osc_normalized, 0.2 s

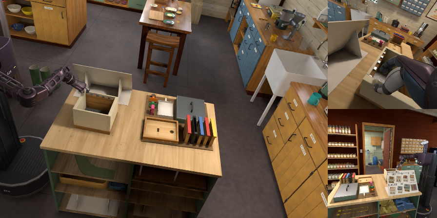R 538 54 209, 1 34 -94, 100 -2 0, 36, tips 13 18 104, 19 66 105, 5 68 104, -8 34 54, -18 33 49. Base. Camera 1007 -1273 1327, 5 75 -65, 98 8 17

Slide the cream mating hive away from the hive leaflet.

[0.000, 0.000, 0.000, 0.000, 0.000, 0.000, -0.23, 0.001, -0.028, -0.001, -0.001, 0.007, 0.000, 0.000, 0.000, 0.000, 0.000, 0.000, 0.000, 0.000, 0.007, 0.004, 0.000, 0.000, 0.000]
